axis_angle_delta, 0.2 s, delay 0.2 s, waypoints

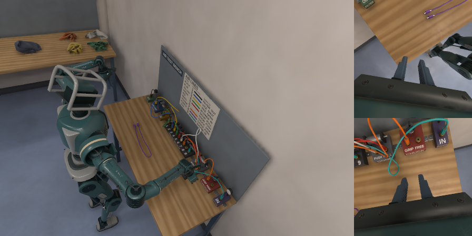R 504 -491 184, 42 -2 -91, -3 -100 1, 27. L 311 416 283, 19 -22 -96, -73 -68 1, 27. Base. Camera -44 -936 1344, 44 56 -70, 85 -51 13

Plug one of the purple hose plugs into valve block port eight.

right position: -0.5 0.0 0.2; rotation: 0.23 0.97 0.06 1.0
left position: 0.1 0.0 0.0; rotation: -0.66 0.11 0.75 0.1
base: 0.0 0.0 0.0
